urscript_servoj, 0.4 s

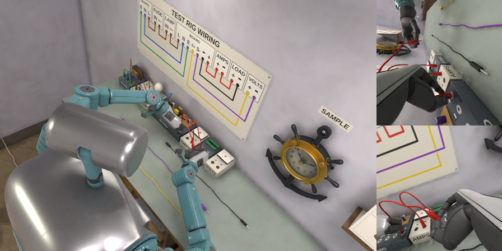R joints 45 9 -63 95 -10 -56 123, 557 102 128, 36 79 -50, 91 -42 1, 1, tips 17 35 106, 19 56 108, 6 45 65. L joints 71 49 -76 71 118 -39 -104, 629 265 73, 58 -4 -82, -1 100 -5, 0, tips 14 -37 124, 16 -56 126, 7 -45 63. Torso joints 297. Base. Camera -79 -393 1136, 52 44 -73, 75 -65 13
servoj([0.7919, 0.1498, -1.0954, 1.6589, -0.1787, -0.9687, 2.1415]) # right
rq_move(253) # right
set_thumb([0.017, 0.035, 0.106]) # right
set_index([0.019, 0.056, 0.108]) # right
set_middle([0.006, 0.045, 0.065]) # right
servoj([1.2330, 0.8511, -1.3320, 1.2322, 2.0517, -0.6760, -1.8114]) # left
rq_move(255) # left
set_thumb([0.014, -0.037, 0.124]) # left
set_index([0.016, -0.056, 0.126]) # left
set_middle([0.007, -0.045, 0.063]) # left
set_torso([0.297])
set_base([0.000, 0.000, 0.0000])

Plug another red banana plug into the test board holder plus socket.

servoj([0.7944, 0.1471, -1.0954, 1.6539, -0.1768, -0.9681, 2.1405]) # right
rq_move(255) # right
set_thumb([0.018, 0.037, 0.104]) # right
set_index([0.019, 0.053, 0.106]) # right
servoj([1.2038, 0.8374, -1.3176, 1.1939, 2.0665, -0.6842, -1.8560]) # left
set_thumb([0.018, -0.060, 0.114]) # left
set_index([0.021, -0.033, 0.115]) # left
set_base([0.000, 0.000, 0.0001])
